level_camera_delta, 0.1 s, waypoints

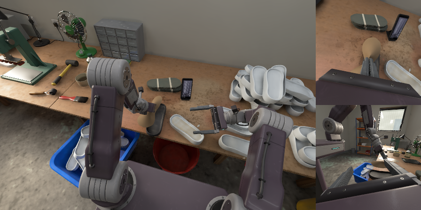R 181 593 386, -99 12 -1, -5 -29 96, 110. L -38 671 532, 28 79 55, 94 -10 -33, 3. Camera 795, 0 77 63, 100 0 0

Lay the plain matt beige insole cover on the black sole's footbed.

R499500500500500500500 L531523487499500499501
